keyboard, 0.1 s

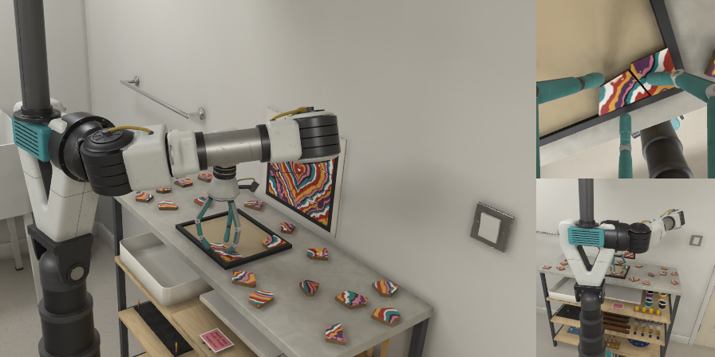R -85 759 1341, -1 100 -1, -30 -1 -95, 57, tips 0 -35 199, 30 18 200, -30 17 199. Base. Camera 792, 2 38 92, 100 -6 0

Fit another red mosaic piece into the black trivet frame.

> a2 r6 w1 e3
